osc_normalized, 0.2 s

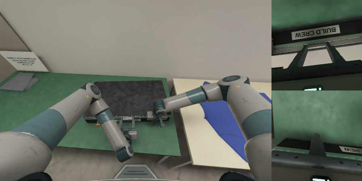R 466 -140 38, 5 0 -100, -2 100 0, 0. L 473 59 104, 90 2 -44, -2 100 0, 70. Base. Head 0 49. Camera 134 -2 808, 66 0 -75, 0 -100 0

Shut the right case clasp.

[0.003, 0.001, 0.000, 0.000, 0.000, 0.000, 1.00, 0.000, 0.000, 0.000, 0.000, 0.000, 0.000, 0.02, 0.000, 0.000, 0.000, 0.000, 0.000]
